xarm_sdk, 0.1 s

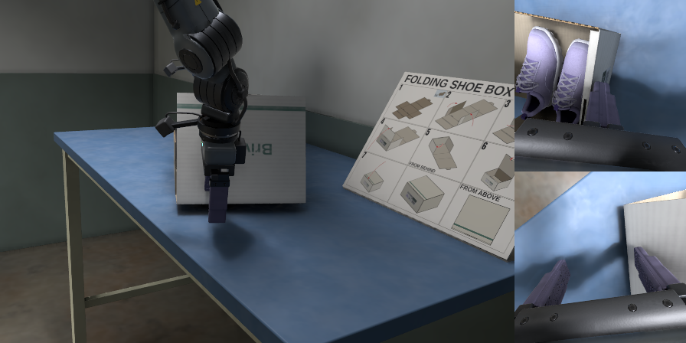R 14 -327 47, -3 23 -97, -11 97 23, 93. L -22 56 110, 3 -33 -94, -10 94 -34, 0. Base. Camera 30 -1165 328, 7 96 -26, 100 -5 5
right.set_servo_cartesian([14.1, -327.4, 46.6, 166.8, -0.1, -173.3])
right.set_gripper_position(844)
left.set_servo_cartesian([-22.2, 56.3, 109.8, -160.3, -0.2, -173.7])
left.set_gripper_position(0)
base.move(0.0, 0.0, 0.0)

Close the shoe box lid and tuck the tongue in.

right.set_servo_cartesian([11.4, -307.5, 73.2, 159.8, -0.1, -173.3])
right.set_gripper_position(846)
left.set_servo_cartesian([-22.2, 55.4, 109.8, -160.2, -0.2, -173.8])
left.set_gripper_position(12)
base.move(-0.2, 0.0, 0.0)
